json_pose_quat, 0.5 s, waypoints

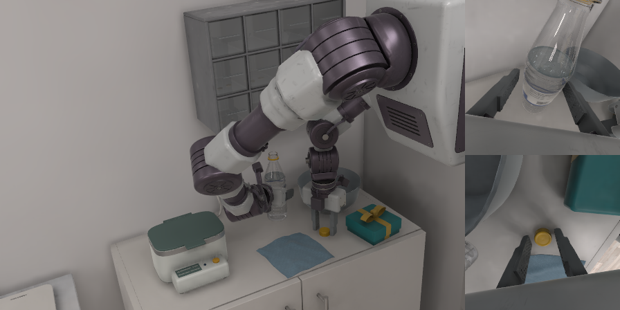R 467 -1 808, 0 0 -100, -88 -47 0, 43. L 617 70 888, 66 -64 -39, -69 -72 0, 84. Camera -528 642 1607, 85 -33 -42, -40 -91 -10
{"right": {"position": [0.467, -0.001, 0.808], "rotation": [0.000, 0.857, -0.516, 0.002], "gripper": 0.043}, "left": {"position": [0.617, 0.070, 0.888], "rotation": [0.206, 0.774, -0.313, 0.510], "gripper": 0.084}}

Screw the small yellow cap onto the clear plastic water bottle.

{"right": {"position": [0.466, -0.001, 0.801], "rotation": [0.000, 0.857, -0.516, 0.003]}, "left": {"position": [0.625, 0.063, 0.886], "rotation": [0.206, 0.775, -0.313, 0.510]}}
